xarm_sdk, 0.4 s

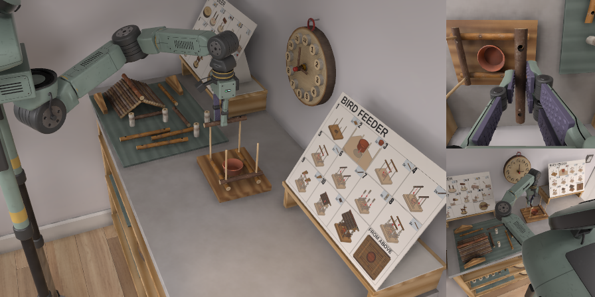R 744 -139 176, 0 0 -100, 4 100 0, 14. Base. Camera 233 -1357 982, 32 76 -57, 92 -38 1
arm.set_servo_cartesian([743.6, -139.3, 175.9, 179.8, 0.0, 177.8])
arm.set_gripper_position(101)
base.move(0.0, 0.0, 0.0)

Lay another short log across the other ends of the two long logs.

arm.set_servo_cartesian([743.4, -139.6, 120.9, 179.8, 0.0, 177.7])
arm.set_gripper_position(60)
base.move(0.0, 0.1, 0.0)
